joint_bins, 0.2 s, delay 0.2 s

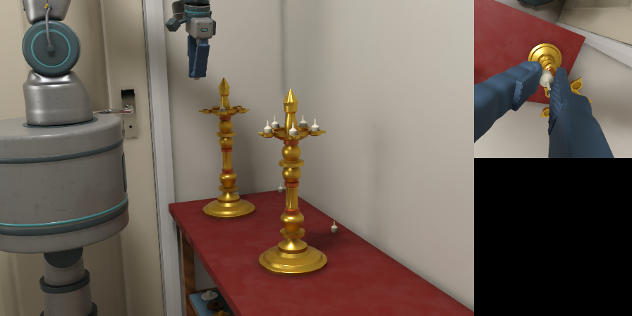R joints 9 3 133 18 48 -20, 375 4 418, 0 23 -97, 2 97 23, 15. Torso joints 291. Base. Camera -74 -1373 520, 36 90 -22, 92 -38 -3

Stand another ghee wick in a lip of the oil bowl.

108 146 125 136 104 155 33 128 128 128 128
